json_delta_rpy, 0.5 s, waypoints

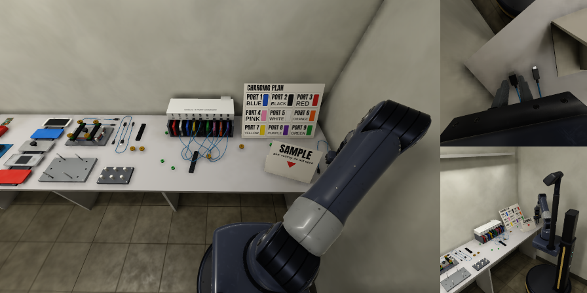R 431 -393 807, -7 -3 -100, 33 94 -5, 23. Base. Head 0 52. Camera 16 152 1541, 61 0 -79, 0 -100 0

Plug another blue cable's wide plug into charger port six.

{"arm": {"position": {"x": 0.6, "y": -3.0, "z": -14.5}, "rotation": {"roll": -0.1, "pitch": -0.1, "yaw": 0.0}}, "base": {"forward": 0.0, "left": -0.1, "turn_left": 0.0}, "head": {"pan": -0.2, "tilt": -0.2}}
